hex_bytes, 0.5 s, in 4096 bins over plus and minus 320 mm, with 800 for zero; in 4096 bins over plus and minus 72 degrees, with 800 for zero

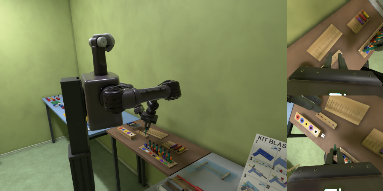R -8 603 1357, -23 93 28, 93 29 -21, 10. L -21 610 1523, 39 89 -23, -22 -15 -96, 19. Base. Camera 741, -1 26 97, 100 5 0

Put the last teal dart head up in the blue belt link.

6AE83C7ED6446CE7FBEA57EB6A87F19886833F9D46800800800
